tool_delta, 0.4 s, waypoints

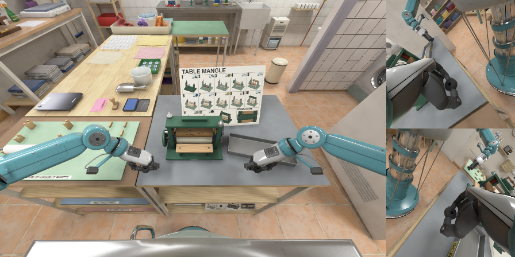R 248 534 235, 0 100 0, -100 0 0, 14, tips 18 26 106, 17 66 107, 6 45 63. L -182 533 235, 0 100 -1, -100 0 0, 16, tips 18 -25 107, 17 -67 108, 6 -45 63. Base. Head 0 50. Camera 595, 0 77 64, 100 0 0

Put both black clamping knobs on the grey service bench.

R501499541500500500486t500506498i501492497m500500500 L502501541500500500485t500494498i501508497m500500500 B500500500 E500500
